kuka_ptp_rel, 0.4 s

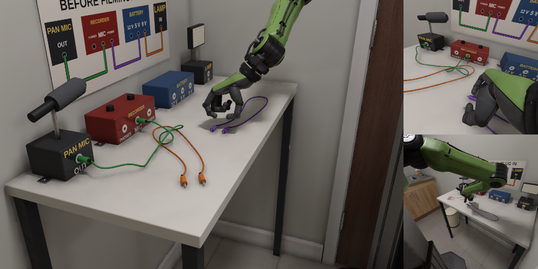R joints -45 66 122 -53 124, 333 -402 38, 30 23 -93, 53 -85 -3, 14, tips 17 26 106, 17 68 108, 7 44 74, -10 40 66. Torso joints 786. Base. Camera 887 360 419, -49 -77 -41, -84 55 -2

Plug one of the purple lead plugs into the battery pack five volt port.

PTP_REL {A1 -0.27, A2 0.29, A3 0.08, A4 0.01, A5 0.36}
GRIP(13.8)
SET_base({forward -18.4, left 0.1, turn_left -0.43})
